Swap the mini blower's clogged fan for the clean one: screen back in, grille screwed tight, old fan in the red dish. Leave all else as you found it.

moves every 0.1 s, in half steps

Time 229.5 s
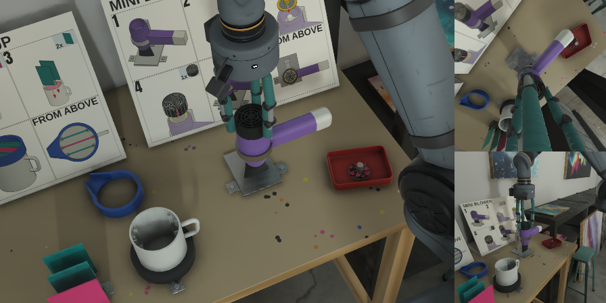C552 R488692414499600500599501515056e521587377

R497502499499608498500
R499502498499606498500
R499502498499606498500
R497502499499608498500
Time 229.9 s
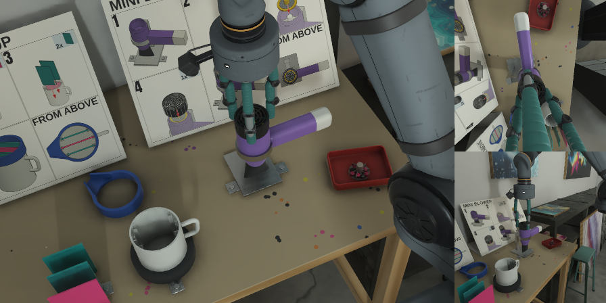C552 R488692414499600500578501437056e520587375

R497502499499606498500
R497502499499606498500
R497502499499606498500
R497502499497606499500
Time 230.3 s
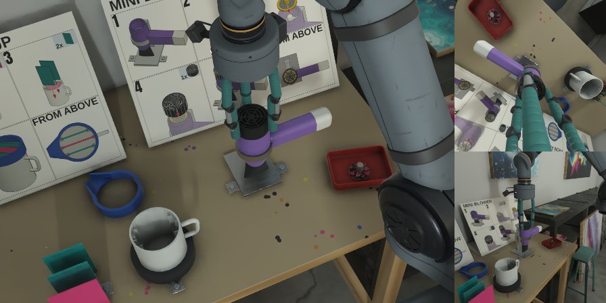C552 R488692414499600501507501400056e518587373

R497502499497608499500
R497502499497608499500
R497502499497600499500
R497502499497562499500
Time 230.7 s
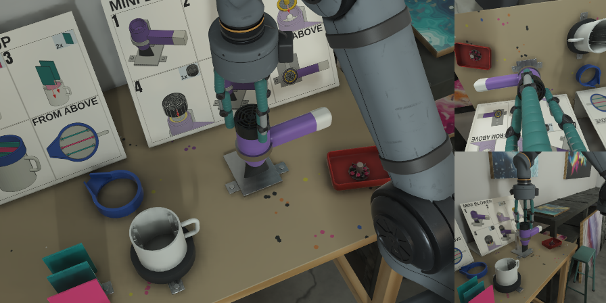C552 R488692414500600500441500419057e516588372

R498502501498532501490
R497500499500512500490
R497500499500506500490
hold
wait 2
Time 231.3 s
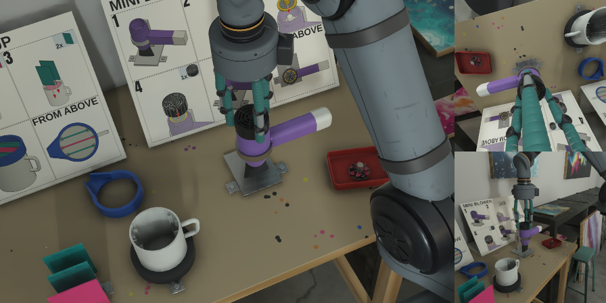C552 R488692414500600499436499423057e516588372

R497500499500504500513
hold
hold
hold
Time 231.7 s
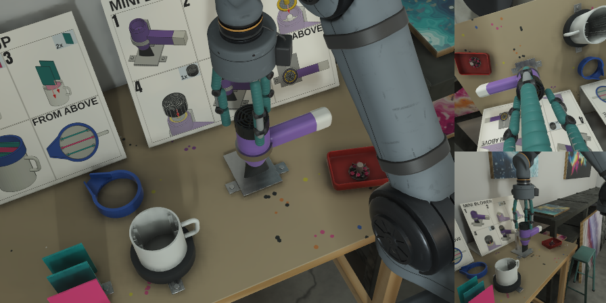C552 R488692414500600499435499424070e516588372

hold
hold
R500486500500500500520
R500460500
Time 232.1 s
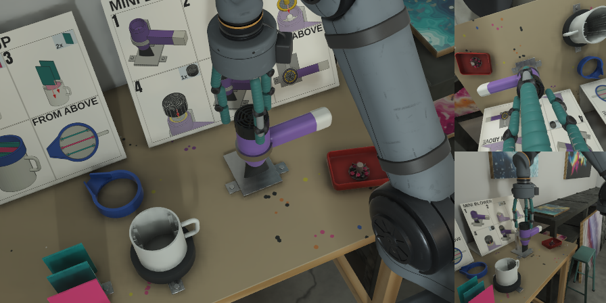C552 R488690414500600499434499425072e516588372

R501436502
R501420502
R500422500
R500436500
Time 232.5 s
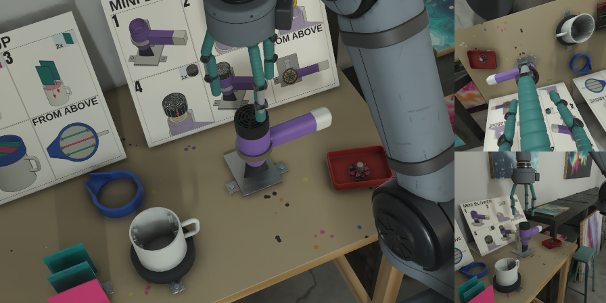C552 R488673414499600500434499425090e520584367

R500458500
R500482500
R500498500
hold
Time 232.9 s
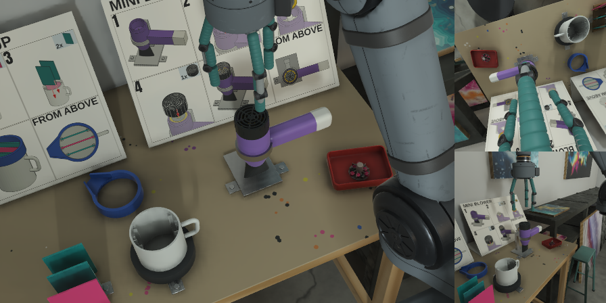C552 R488670414500600500434499425090e521583367

hold
hold
hold
hold
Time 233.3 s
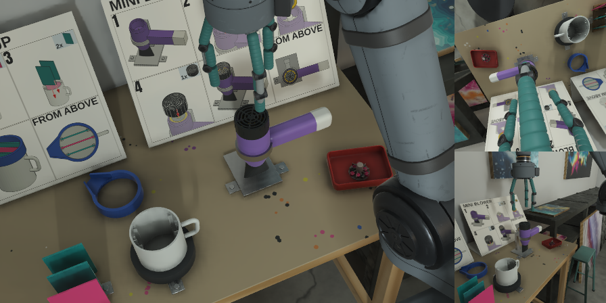C552 R488670414500600499434499425090e520583367

hold
hold
hold
hold
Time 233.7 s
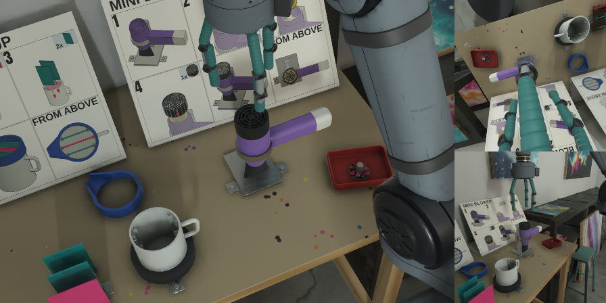C552 R488670414500600499434499425090e520583367

done
